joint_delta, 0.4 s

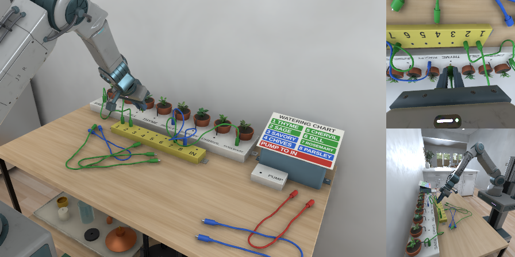R joints 18 41 31 104 -85 16 74, 700 60 126, 60 6 -80, -10 100 0, 13. Torso joints 427. Base. Camera -76 -588 625, 75 42 -51, 50 -86 4

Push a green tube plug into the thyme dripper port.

R470598488369517509445488 B500500500
